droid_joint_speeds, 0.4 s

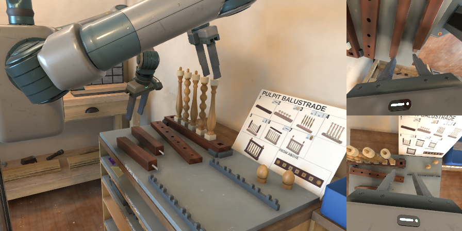R joints 118 27 -98 103 -84 87 79, 636 -100 355, 33 -4 -94, -8 -100 2, 60. L joints 112 19 -118 124 -76 85 33, 437 152 157, -6 39 -92, -90 -42 -12, 60. Torso joints 752. Base. Camera 32 -869 497, 48 82 -30, 87 -50 3

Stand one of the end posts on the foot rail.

[-0.10, 0.62, 0.03, 0.42, -0.04, -0.06, -0.60, 0.53, -0.21, -0.70, 0.03, -0.34, 0.21, 0.26, -0.21, 0.53, 0.000, 0.000, 0.000, 0.000]
